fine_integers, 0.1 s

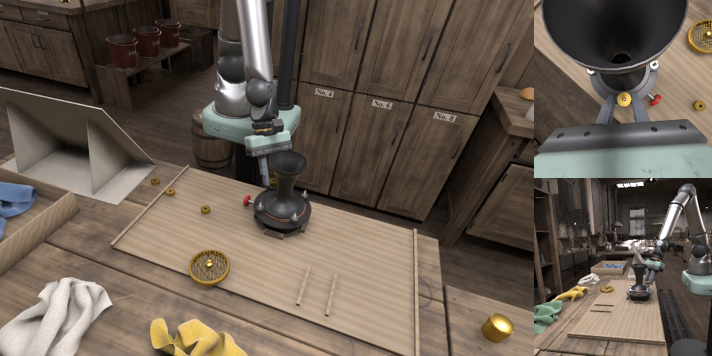R 389 277 92, 32 33 -89, 72 -70 0, 30. Camera 1011 462 610, -74 -24 -62, -36 93 6
38924,27695,9185,-26588,-11257,-6393,2967

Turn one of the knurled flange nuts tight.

38602,26512,9241,-26575,-11271,-6396,2963
